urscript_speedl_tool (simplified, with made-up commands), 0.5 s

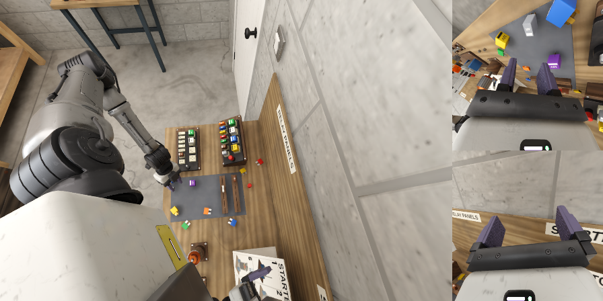R 117 514 -166, 83 -38 42, 38 -17 -91, 94. L -232 806 152, 17 89 -43, 57 26 78, 39. Base. Head 56 69. Camera 907, 0 93 36, 100 0 0

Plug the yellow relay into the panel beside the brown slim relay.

right: speedl(in_tool([0.000, 0.000, 0.000, 0.00, 0.00, 0.00]), a=5)
right: rq_move(0)
left: speedl(in_tool([-0.032, -0.131, 0.107, -0.18, -0.42, 0.56]), a=5)
left: rq_move(149)
set_base([0.000, 0.000, 0.000])
set_head([0.00, 0.00])
